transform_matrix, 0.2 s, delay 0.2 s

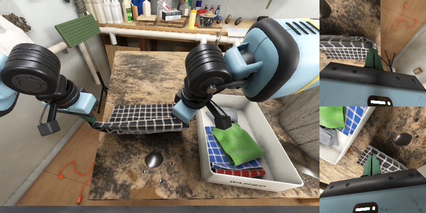R 425 -83 162, 21 1 -98, -73 67 -15, 2. L 426 228 161, 20 -1 -98, 16 99 3, 2. Base. Head 0 47. Camera 184 0 482, 68 0 -73, 0 -100 0
right matrix: -0.651 -0.729 0.211 0.425 -0.745 0.667 0.005 -0.083 -0.144 -0.154 -0.978 0.162; gripper: 0.002
left matrix: -0.966 0.160 0.203 0.426 0.162 0.987 -0.006 0.228 -0.201 0.027 -0.979 0.161; gripper: 0.002
base: 0.000 0.000 0.000
head: 0.000 0.821

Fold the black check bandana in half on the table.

right matrix: -0.651 -0.729 0.210 0.444 -0.745 0.667 0.004 -0.083 -0.143 -0.155 -0.978 0.161; gripper: 0.000
left matrix: -0.966 0.156 0.207 0.443 0.159 0.987 -0.004 0.228 -0.205 0.029 -0.978 0.162; gripper: 0.000
head: 0.000 0.823
